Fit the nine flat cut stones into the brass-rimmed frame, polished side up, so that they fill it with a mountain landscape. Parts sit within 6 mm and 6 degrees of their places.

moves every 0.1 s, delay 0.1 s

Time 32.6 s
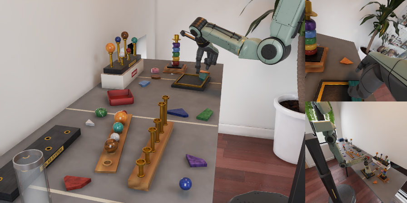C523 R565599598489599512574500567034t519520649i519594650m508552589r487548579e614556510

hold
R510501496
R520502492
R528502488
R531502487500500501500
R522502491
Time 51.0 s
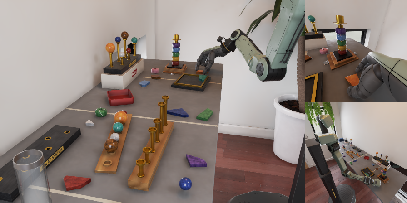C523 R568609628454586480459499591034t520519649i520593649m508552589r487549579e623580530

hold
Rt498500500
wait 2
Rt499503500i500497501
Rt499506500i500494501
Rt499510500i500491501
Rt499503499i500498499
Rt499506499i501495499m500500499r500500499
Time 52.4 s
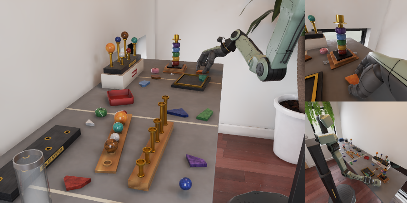C523 R568609628454587480459499591025t521525648i520585649m508552585r487549575e623580530

Rm500500496r500501497
R499496500m500500496r500501497
R499486499
R495476494501500500500t501510499m500501497r500501497
R488471484502499500500
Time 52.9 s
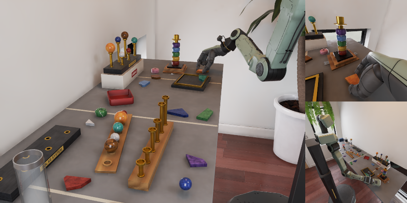C523 R568607627454587480459499591024t519525648i520585650m508552579r487550571e623580530

R479474473503498501500
R473481464503497502500i501491498m500501499r500501499
R470490461503497502500
R472498463503497502500
R476504468502497502500
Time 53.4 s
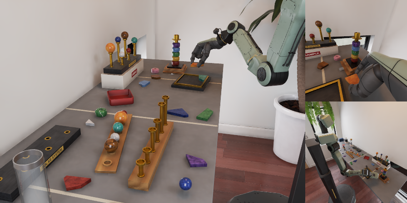C523 R556595612453587484456493589025t520526649i520585650m508554576r486551568e621583520

R481507474502497502500
R486509482
R492511489
R496509495
hold
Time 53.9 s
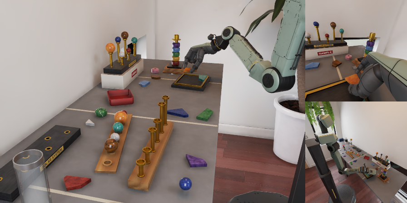C523 R547599599452586485453489587025t520526649i520585650m508554576r486551568e623585510

hold
Rt503510498
hold
hold
R500503500
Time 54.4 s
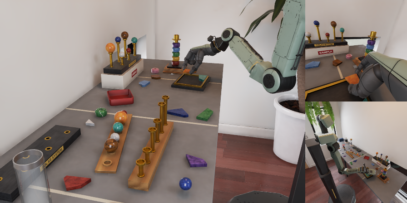C523 R546600599452586484453489587025t522526649i520586650m508554576r486551568e623585509

R500506500501501500500
R500509499
R500510499t500509499
R499507500
R499503501
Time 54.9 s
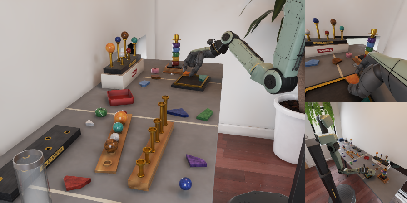C523 R546604599452586485453489588025t522526649i520586650m508554576r486551568e624585507

R499501502
R499500503
hold
hold
hold
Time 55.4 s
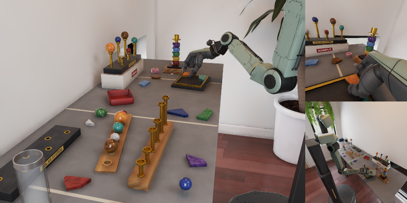C523 R546605600452586485453489588025t521525649i520585649m508554576r486551568e623585508

Rt500505499i500496499
Rt500499500i500500501
Ri500501500
hold
Rt500499500i500501500
Ri500502500
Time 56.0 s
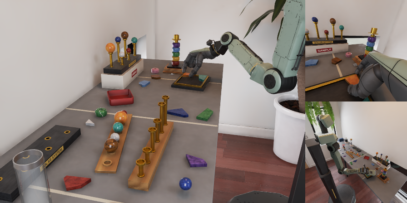C523 R546605600452586486453489588027t521523649i520586650m508554576r486551568e623585508

Rt500497500i500503500
Rt500496500
Rt500496500
Rt500496500
R500497500
R500491500
R500489500t499500500i500501500m500499504r500499504
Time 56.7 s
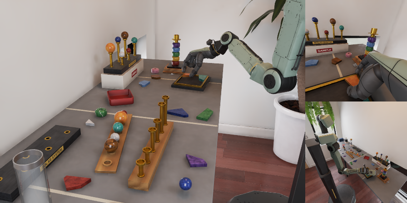C523 R546604600452586485453489588034t522519649i520589650m508554576r486551568e623585508

R500494500t499502500m500498508r500499506
Ri500501500m500498509r500499506
Rt499502500i500501500m500500507r500499506
Rt499501500m500501505r500499505
Rr500499504
